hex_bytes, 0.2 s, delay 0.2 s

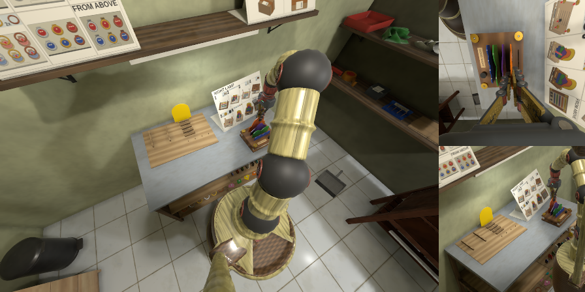R 262 704 654, 0 100 1, -49 -1 87, 2. Base. Camera 874, 0 85 53, 100 0 0

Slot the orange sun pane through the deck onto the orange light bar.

7FE803844800800800FFF800800800
